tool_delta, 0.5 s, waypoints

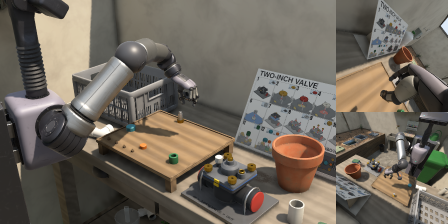R 51 576 1314, 0 100 0, 87 0 -49, 17, tips 13 19 104, 13 61 105, 6 37 62, -8 34 55. Base. Camera 768, -2 42 91, 100 4 0

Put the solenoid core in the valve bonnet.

R562439500500499426499t500500500i500499500m500500500r500500500 B500500500
